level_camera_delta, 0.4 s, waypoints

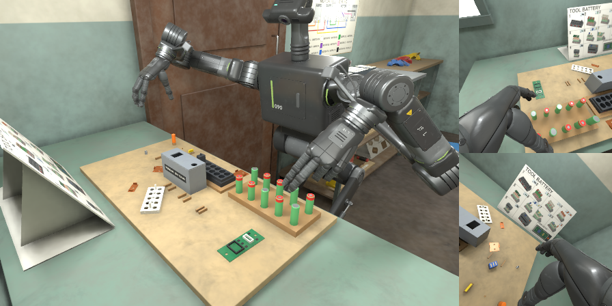R -252 257 959, 0 100 0, -74 0 -68, 96, tips 15 -12 123, 21 106 124, 4 106 125, -13 107 122, -28 104 102. L 162 307 553, -25 86 44, 66 -17 73, 96, tips 15 12 123, 24 -105 124, 6 -106 125, -10 -40 66, -21 -39 60. Base. Camera 468, 0 43 90, 100 1 0

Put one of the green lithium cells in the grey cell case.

R500500501500500500500t500500500 L371482602471519485500t500500500i500500500m500500500r500500501l500500500 B500500500
